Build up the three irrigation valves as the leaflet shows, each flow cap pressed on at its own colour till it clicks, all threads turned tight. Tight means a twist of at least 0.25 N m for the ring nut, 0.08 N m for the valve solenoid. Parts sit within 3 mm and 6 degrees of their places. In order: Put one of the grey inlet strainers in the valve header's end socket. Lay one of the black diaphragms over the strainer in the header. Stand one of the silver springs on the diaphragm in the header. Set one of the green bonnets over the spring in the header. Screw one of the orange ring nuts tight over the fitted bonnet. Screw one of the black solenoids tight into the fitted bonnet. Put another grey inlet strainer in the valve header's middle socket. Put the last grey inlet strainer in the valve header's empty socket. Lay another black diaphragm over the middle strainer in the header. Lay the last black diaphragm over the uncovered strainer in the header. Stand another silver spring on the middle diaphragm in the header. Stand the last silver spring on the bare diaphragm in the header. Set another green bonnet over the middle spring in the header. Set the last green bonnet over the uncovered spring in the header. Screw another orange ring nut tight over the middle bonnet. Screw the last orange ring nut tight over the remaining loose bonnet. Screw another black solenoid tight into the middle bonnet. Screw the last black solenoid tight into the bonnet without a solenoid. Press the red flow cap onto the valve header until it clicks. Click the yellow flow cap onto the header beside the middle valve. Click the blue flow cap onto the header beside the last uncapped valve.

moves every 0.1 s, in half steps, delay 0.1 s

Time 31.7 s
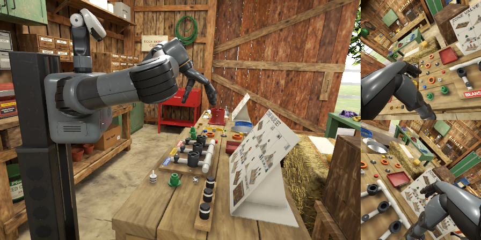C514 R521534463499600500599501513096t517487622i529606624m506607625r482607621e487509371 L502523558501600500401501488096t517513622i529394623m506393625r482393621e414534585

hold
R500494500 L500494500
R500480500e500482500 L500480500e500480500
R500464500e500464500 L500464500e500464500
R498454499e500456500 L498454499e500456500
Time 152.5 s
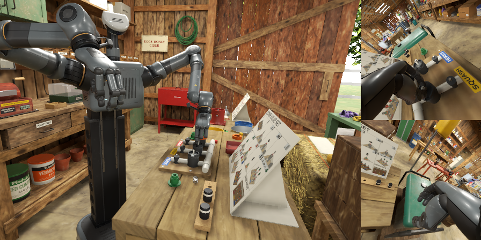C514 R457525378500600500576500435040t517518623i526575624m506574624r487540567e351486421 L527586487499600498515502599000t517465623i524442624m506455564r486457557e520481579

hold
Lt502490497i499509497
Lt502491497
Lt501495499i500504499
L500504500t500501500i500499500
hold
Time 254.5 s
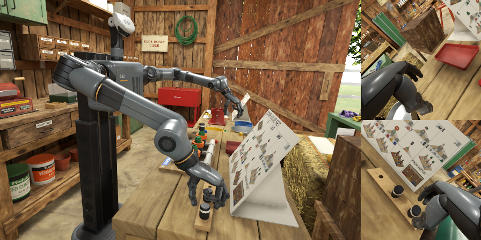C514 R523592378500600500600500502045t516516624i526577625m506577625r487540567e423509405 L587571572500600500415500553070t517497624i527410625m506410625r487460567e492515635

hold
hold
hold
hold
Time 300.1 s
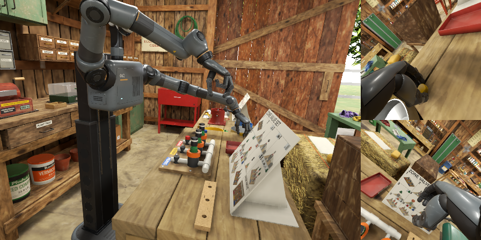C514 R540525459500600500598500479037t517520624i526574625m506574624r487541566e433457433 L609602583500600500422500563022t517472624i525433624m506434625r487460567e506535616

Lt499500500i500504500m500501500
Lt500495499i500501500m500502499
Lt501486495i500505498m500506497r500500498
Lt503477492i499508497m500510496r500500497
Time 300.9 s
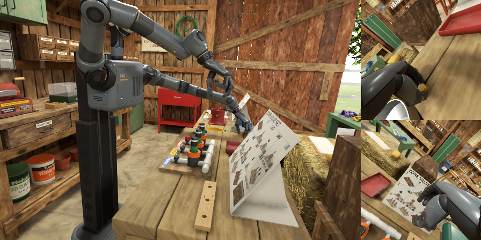C514 R540525459500600500598500479037t517520624i526574625m506574624r487541566e433457433 L608599582500600500422500563017t517468623i525435624m506435625r487460563e505533619

L455446437500518500500r500500497
L446454421498520499500e489474526
L442464413497522501500e495478515
L441470410499522502500r500499497
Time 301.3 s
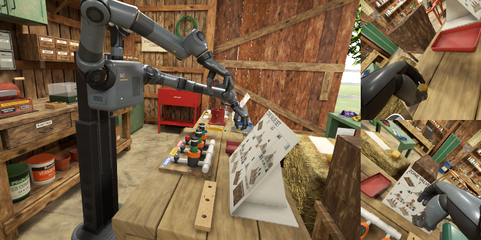C514 R540525459500600500598500479037t517520624i526574625m506574624r487541566e433457433 L598588568501600500431500572017t517468623i525435624m506435625r487460560e502528624

L441470410499522502500
L440470414499522502500
L438468414499524502500
L435468417499522502500r500499499
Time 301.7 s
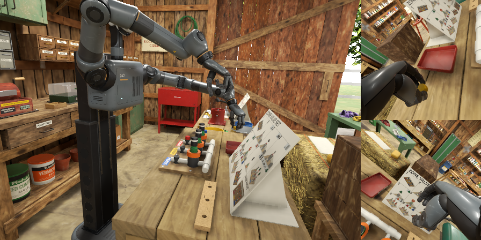C514 R540525459500600500598500479037t517520624i526574625m506574624r487541566e433456433 L585581548500600501445500583017t517468623i525435624m506435625r487459557e503526624

L431468420497522501500
L426470422497522501500e506494494
L424468423500522500500e510490491
L422468429500522500500
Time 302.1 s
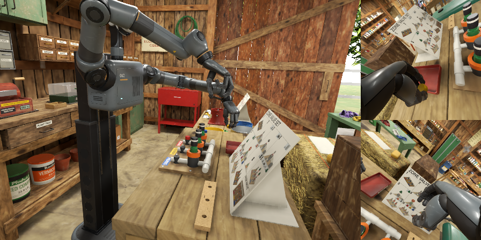C514 R540525459500600500598500479037t517520624i526574625m506574624r487541566e433457433 L569574530500600500459500591017t517468623i525435624m506435625r486458556e504525622

L419468435499522502500
L414468437499522502500
L413468441499522502500
L412468445499522502500
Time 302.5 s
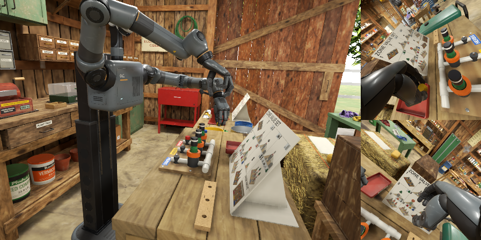C514 R540525459500600500598500479037t517520624i526574625m506574624r487541566e433457433 L551567516501600500475500597017t517468623i525435624m506435625r486458556e507525619

L408468448497522501500
L406468449500524500500
L405470451499522502500
L407476451499522502500e519500466
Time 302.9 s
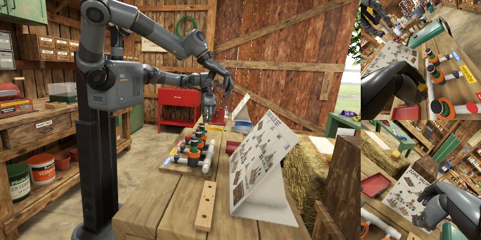C514 R540525459500600500598500479037t517520624i526574625m506574624r487541566e433457433 L530560504501600500493500600017t517468623i525435624m506435625r486458556e510526614

L407488451499522502500e519502464
L414520456500522500500
L426554463500522500500
L455580477499516502500
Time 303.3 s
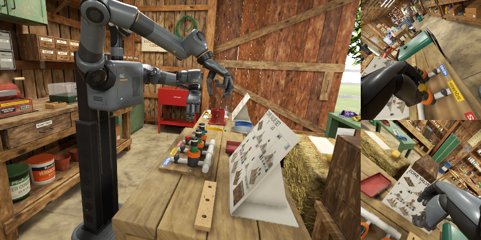C514 R540525459500600500598500479037t517520624i526574625m506574624r487541566e433457433 L511562494501600500510500600017t517468623i525435624m506435625r486458556e513529606

L483594494t503479493r500499500
L496584501498502499500
L497562501498502499500
L499534502
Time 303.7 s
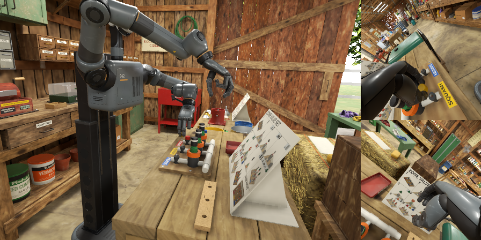C514 R540525459500600500598500479037t517520624i526574625m506574624r487541566e433457433 L507580492500600500515500599017t518469623i525435624m506436625r486457556e511538605

hold
L500500500
hold
R500500500
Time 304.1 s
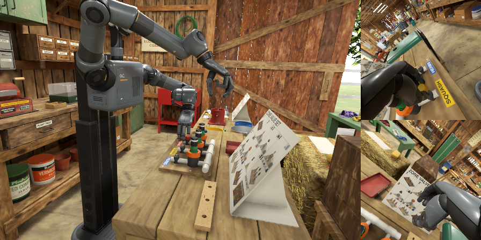C514 R540525459500600500598500479037t517520624i526574625m506574624r487541566e433457433 L507583492500600500515500599017t518469623i525435624m506436624r486457556e510539606

L504502501498500499500
L508504503
L509506503498500499500
L506508502
L502510501
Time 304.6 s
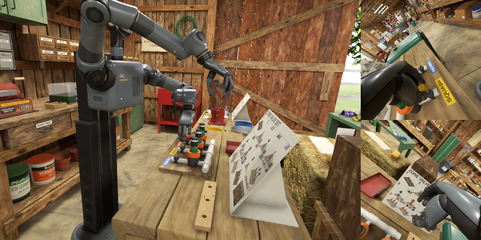C514 R540525459500600500598500479037t517520624i526574625m506574624r487541566e433457433 L508584492501600498515502599017t518469623i525435624m506436624r486457556e510539607

L498510499
L498510499
L500510500
L500508500
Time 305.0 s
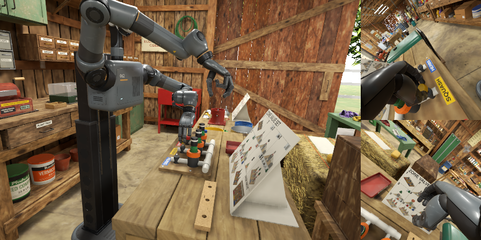C514 R540525459500600500598500479037t517520624i526574625m506574624r487541566e433457433 L508586492501600498515502599017t518469623i525435624m506436624r486457556e509540607

L500508500
L500510500
L500510500
L499510502
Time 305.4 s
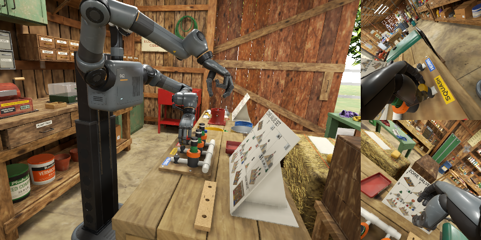C514 R540525459500600500598500479037t517520624i526574625m506574624r487541566e433457433 L509589492501600498515502599017t518469623i525435624m506436624r486457556e509541606

L499510502
L500510500
L500510500t501480493m500512495
L500510500
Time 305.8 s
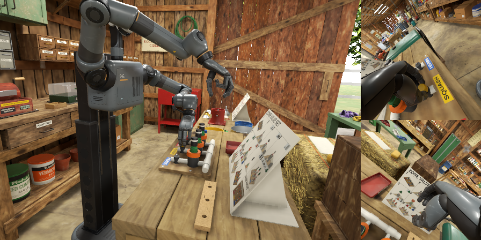C514 R540525459500600500598500479037t517520624i526574625m506574624r487541566e433457433 L509590492501600498515502599017t518469623i525435624m506436624r486457556e508542607

L500512500
L500514500
L500518500
L500520500
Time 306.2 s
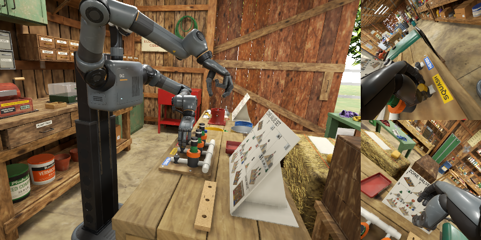C514 R540525459500600500598500479037t517520624i526574625m506574624r487541566e433457433 L508591492501600498515502599016t517469623i525435624m506436624r486457556e508543606

hold
L502500501
hold
L501504498500500500500
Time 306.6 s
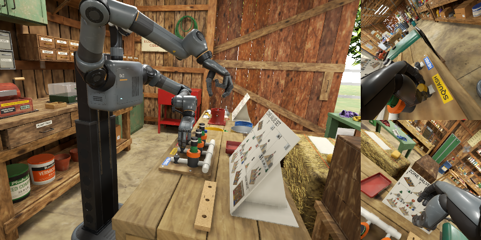C514 R540525459500600500598500479037t517520624i526574625m506574624r487541566e433457433 L508591492501600498515502599017t517469623i525436624m506437624r486457556e508542606

L500502500
hold
hold
L500504500t501488497i500506499m500506498
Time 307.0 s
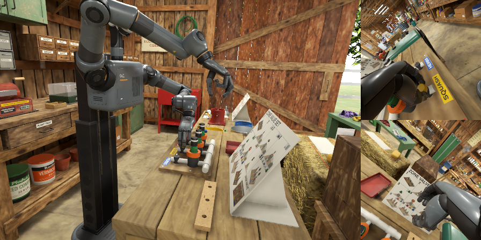C514 R540525459500600500598500479037t517520624i526574625m506574624r487541566e433457433 L508591492501600498515502599018t517470623i525435624m506436624r486457556e508543607

Lt500499500i500501500m500501500
L502502501t500501500i500499500m500499500
L502498501t500501500i500498500m500498500
L502480501t500501500i500498500m500498500
L502454501t500502500i500497500m500498500
L500426500t500509500i501492500m500492500r500501503
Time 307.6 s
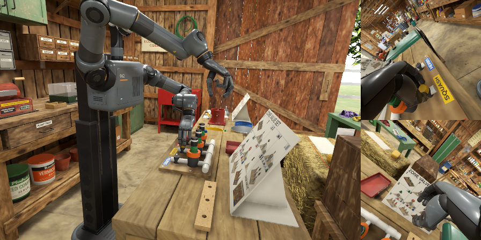C514 R540525459500600500598500479037t517520624i526574625m506574624r487541566e433457433 L509586492501600498515502599022t517472624i525433624m506434624r486457556e509540607

L499408497t500510500m500491500r500501505
L501400498500496500500m500493500r500501505
L504398501502490501500t500503500r500501505
L513402511501486503500r500501505
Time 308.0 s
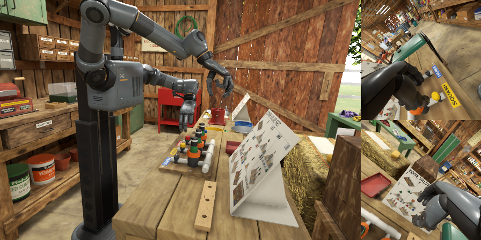C514 R540525459500600500598500479037t517520624i526574625m506574624r487541566e433457433 L509565493501600498512502599040t517481624i526425625m506425624r487458562e512531606

L526414527499482502500r500501504
L544448550500480500500r500501503
L559484571502480501500
L566510577502480501500
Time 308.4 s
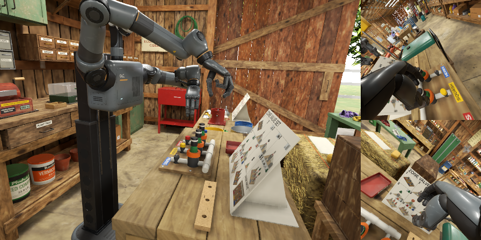C514 R540525459500600500598500479037t517520624i526574625m506574624r487541566e432457433 L520553505501600498495502600040t517481624i526425625m506425624r487460566e509523616

L564526576502480501500
L562536576502480501500
L559536577500480500500e452470557
Re500500500 L554536579500480500500
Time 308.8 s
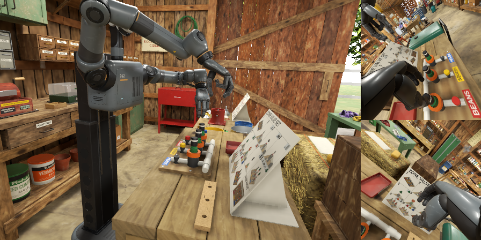C514 R540525459500600500598500479037t517520624i526574625m506574624r487541566e433456433 L532560520500600498482502598040t517481624i526425625m506425624r487460566e499518630

L550538584502480501500
L545538587502480501500
L540534589503480499500e452444534
L533536591503480499500e452436527
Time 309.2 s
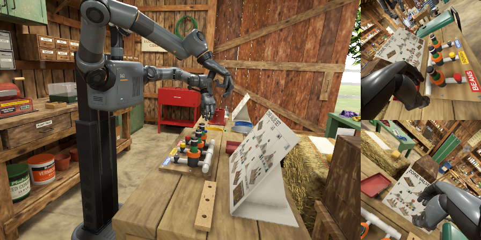C514 R540525459500600500598500479037t517520624i526574625m506574624r487541566e432457433 L542568539500600499467501594040t517481624i526425625m506425624r487460566e488509638

L526536592500480500500
L519536594500480500500
L516534597502480501500
L511534598502480501500
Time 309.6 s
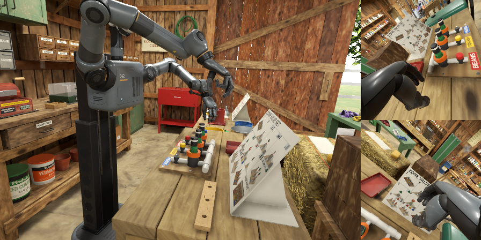C514 R540525459500600500598500479037t517520624i526574625m506574624r487541566e432457433 L546576560500600499453501588040t517481624i526425625m506425624r487460566e478494641

L509534597502480501500
L506538596502480501500
L506544594502480501500
L505554585503482499500
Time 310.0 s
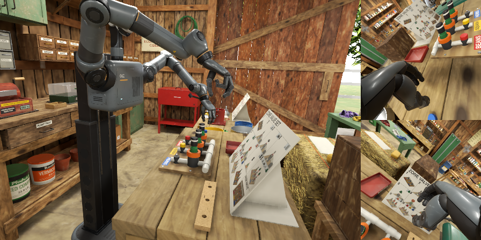C514 R540525459500600500598500479037t517520624i526574625m506574624r487541566e432457433 L548585581499600500440500580040t517481624i526425625m506425624r487460566e473485640

L504562570503484499500
L501558543
L499550519500498500500
L500528506
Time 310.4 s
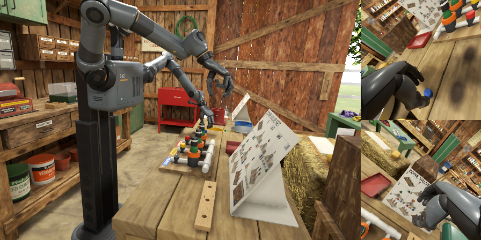C514 R540525459500600500598500479037t517520624i526574625m506574624r487541566e432457433 L549598591500600500434500575040t517481624i526425625m506425624r487460566e475490641

L497508501
hold
hold
L501506498t500497500i500503500m500503500
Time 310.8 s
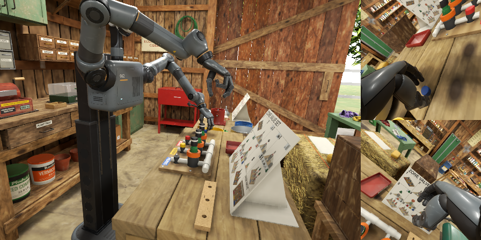C514 R540525459500600500598500479037t517520624i526574625m506574624r487541566e432457433 L549599591500600500434500575040t517481624i526425625m506425624r487460566e475491641

L501516496t500495500i500505500m500505500
L501518498t500495500
L500514500t500495500i500505500m500505500
L498508499t500496500i500505500m500505500
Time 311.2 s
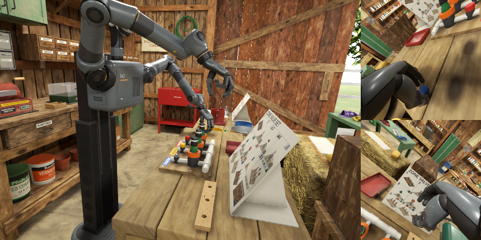C514 R540525459500600500598500479037t517520624i526574625m506574624r487541566e432457433 L549602591500600500434500575030t517476624i526430625m506430624r487460566e476494642

Lt500496500i500505500m500505500
Lt500496500i500505500m500505500
Lt500496500i500505500m500505500
Lt500501500i500505500m500505500
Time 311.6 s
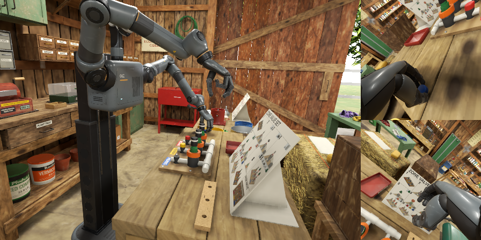C514 R540525459500600500598500479037t517520624i526574625m506574624r487541566e432457433 L549602591500600500434500575021t517473624i525436625m506436625r487460566e476495642

Lt500496499i500502499m500502499
Lt501486496i500505498m500505497r500500498
Lt502476492i499507497m500507496r500500497
L502496501t502475492i499510497m500509496
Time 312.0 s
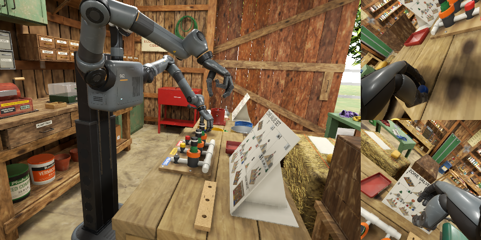C514 R540525459500600500598500479037t517520624i526574625m506574624r487541566e432457433 L549602591500600500434500575018t517471623i525437624m506437624r487460565e476495642

L502476501m500511496r500500497
L502452501t502479493i499511497r500500497
L501426498m500512495
L500406494500502500500r500500497
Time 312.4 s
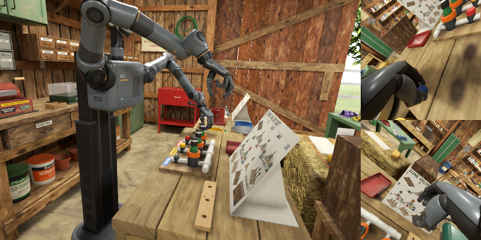C514 R540525459500600500598500479037t517520624i526574625m506574624r487541566e433457433 L549592591500600500434500575017t517469623i525437625m506436625r487460561e473486640

L497402480500510500500
L495408460499516502500
L494424434499520502500t503479493r500499498
L493446414499522502500
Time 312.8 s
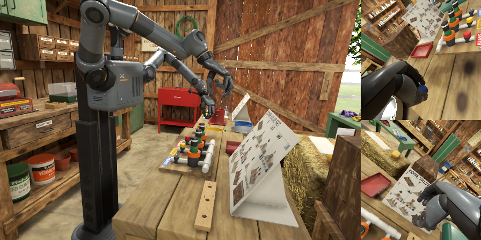C514 R540525459500600500598500479037t517520624i526574625m506574624r487541566e433457433 L548573582501600500442500582017t517470623i525437625m506436625r487459559e468478638

L491464401499522502500
L490478394499520502500i499511496r500499498
L490486394500520500500
L487488395498520499500
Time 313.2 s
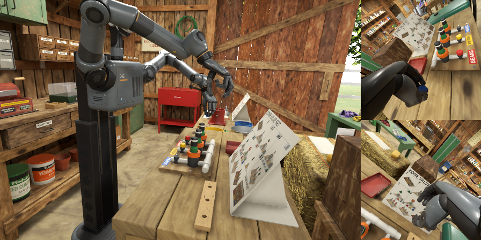C514 R540525459500600500598500479037t517520624i526574625m506574624r487541566e432457433 L546567560500600501456499590016t517470623i525437624m506436625r487458557e476489640

L485486395498520499500
L483486394498522499500
L479486394498522499500
L474488395498520499500e565574456
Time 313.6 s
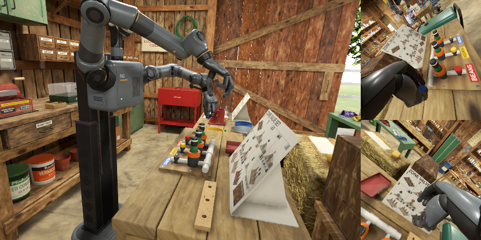C514 R540525459500600499598500479037t517520624i526574625m506574624r487541566e432457433 L542564537500600500471500596016t517470623i525437624m506436625r487458556e490512637

L469486397498520499500e562558446
L464486400500520500500e562548435
L458486404500520500500
L456486405498520499500
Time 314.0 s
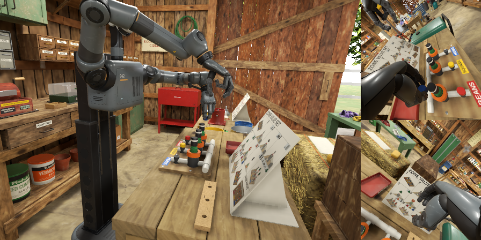C514 R540525459500600500598500479037t517520624i526574625m506574624r487541566e432457433 L533560512500600500488500599016t517470623i525437624m506436624r487458556e504523623

L453486406498520499500
L448486409498520499500
L444486409498522499500
L442486413500522500500
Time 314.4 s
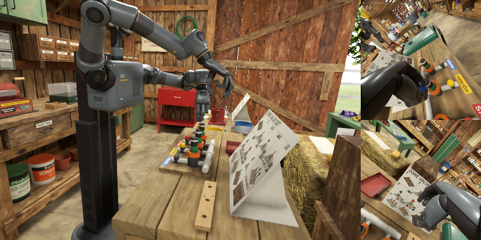C514 R540525459500600500598500479037t517520624i526574625m506574624r487541566e433457433 L523557494500600500502500600016t517470623i525437624m506436624r487458556e514528605

L440486412500520500500
L440488412498520499500
L440498414498520499500e514500414
L440512419497520501500e507502415
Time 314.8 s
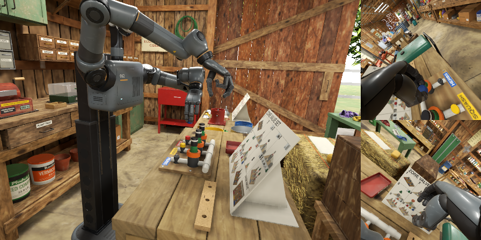C514 R540525459500600500598500479037t517520624i526574625m506574624r487541566e433457433 L508556472500600500520500598016t517470623i525437624m506436624r487458556e519529585

L451540431497520501500
L462568446498518499500
L479588471498512499500
L491596490498506499500
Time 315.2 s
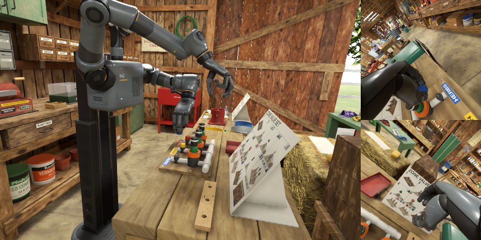C514 R540525459500600500598500479037t517520624i526574625m506574624r487541566e433457433 L502569462500600500531500595016t517470623i525437624m506436624r487458556e517535573

L497582501
L501560504
L499530502
hold
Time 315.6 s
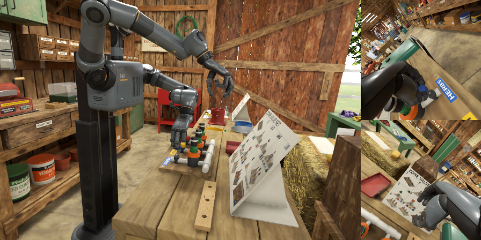C514 R540525459500600500598500479037t517520624i526574625m506574624r487541566e433457433 L501582462500600500532500595016t517470623i525437624m506436624r487458556e515541574

L500502500
hold
hold
hold
L499500502501500503500
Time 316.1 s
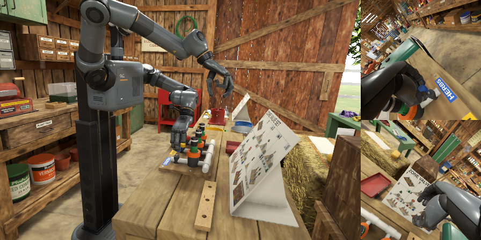C514 R540525459500600500598500479037t517520624i526574625m506574624r487541566e433457433 L501583462500600499531500595016t517470623i525437624m506436624r487458556e515541574

L498504506501500504500
L497506508501500504500
L499508504
L499510502
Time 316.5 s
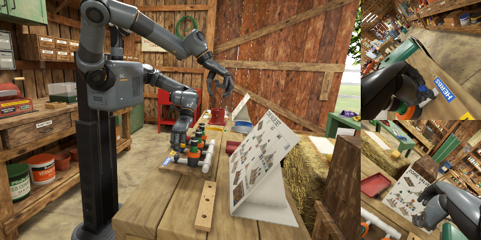C514 R540525459500600500598500479037t517520624i526574625m506574624r487541566e433457433 L501584463498600500531501595016t517470623i525437624m506436624r487458556e515542575

L500510500
L500508500
L498508499
L498510499
